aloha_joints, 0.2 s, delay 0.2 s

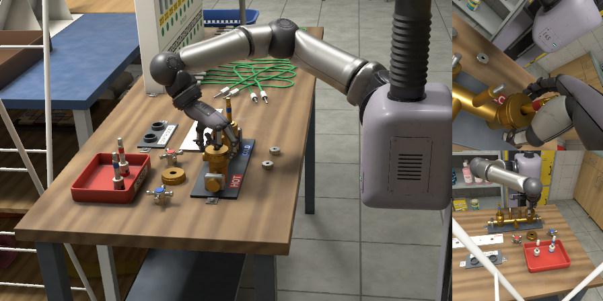R joints 114 33 72 84 -36 -102 -111, 425 -72 881, 0 0 -100, -95 32 0, 57, tips 12 5 104, 20 74 105, 6 74 105, -9 34 56. Torso joints 594. Base. Camera 168 1147 1495, 17 -88 -44, -99 -16 -6
[1.982, 0.574, 1.260, 1.461, -0.621, -1.785, -1.931, 0.71, 0.012, 0.005, 0.104, 0.020, 0.074, 0.105, 0.006, 0.074, 0.105, -0.009, 0.034, 0.056, 0.594, 0.000, 0.000, 0.000]

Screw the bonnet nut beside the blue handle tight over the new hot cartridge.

[2.022, 0.466, 1.183, 1.424, -0.656, -1.897, -2.244, 0.43, 0.012, 0.010, 0.104, 0.020, 0.070, 0.105, 0.006, 0.071, 0.105, -0.009, 0.034, 0.056, 0.595, 0.000, 0.000, 0.000]
